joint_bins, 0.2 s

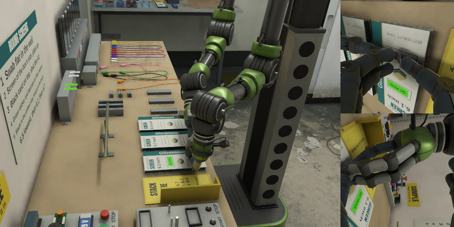R joints -59 15 65 23 -37 -32, 369 392 900, 21 97 -6, 1 6 100, 126, tips 0 -75 146, 12 75 146, -12 74 147. L joints 45 1 95 0 -91 -136, 369 420 838, 3 -59 -81, 6 81 -59, 7, tips 0 13 145, 12 -12 147, -12 -12 147. Torso joints 692. Base. Camera 590 1213 1463, -15 -85 -50, -99 15 5

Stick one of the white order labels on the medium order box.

128 128 128 128 128 128 255 128 128 128 128 128 128 128 128 128 128 128 128 128 128 128 21 128 129 128 128 128 128 128 128 128 128 128 128 128
